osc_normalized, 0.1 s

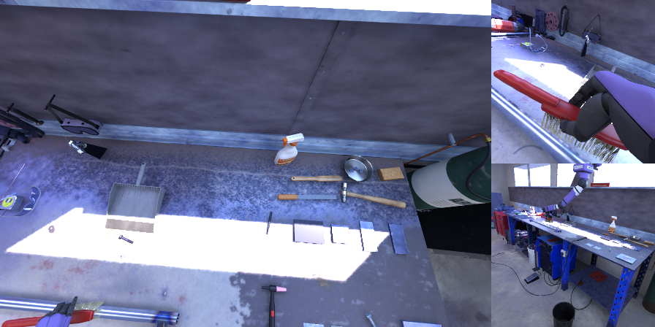R -77 619 1027, 2 44 -90, 97 22 13, 30, tips 15 20 122, 17 65 123, 4 64 122, -12 63 119, -28 93 103. Base. Head 5 69. Camera 256 4 1755, 36 3 -93, 8 -100 0

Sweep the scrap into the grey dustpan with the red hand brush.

[0.000, 0.000, 0.000, 0.000, 0.000, 0.000, 0.69, 0.000, 0.000, 0.000, 0.000, 0.000, 0.000, 0.000, 0.000, 0.000, 0.000, 0.000, 0.000, 0.000, 0.000, 0.000, 0.155, 0.001, 0.000, 0.000, 0.000]
